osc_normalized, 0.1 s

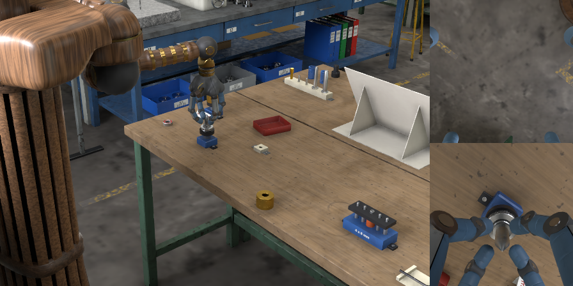R 704 -83 113, 0 0 -100, 43 90 0, 37, tips 0 -28 179, 28 0 178, 0 28 179, -28 0 179. L 446 578 291, 15 -1 -99, -39 -92 -5, 195, tips 0 110 179, 110 0 179, 0 -110 179, -110 0 179. Base. Camera -986 -1338 1094, 72 52 -46, 58 -81 0

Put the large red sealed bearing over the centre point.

[-0.001, 0.012, 0.117, 0.011, -0.041, 0.000, 0.40, 0.000, 0.000, 0.000, 0.000, 0.000, 0.000, 0.000, 0.008, 0.000, -0.008, 0.000, 0.000, 0.000, 0.000, 0.000, 0.000, 0.000, 0.000, -1.00, 0.000, 0.000, 0.000, 0.000, 0.000, 0.000, 0.000, 0.000, 0.000, 0.000, 0.000, 0.000, 0.000, 0.000, 0.000]
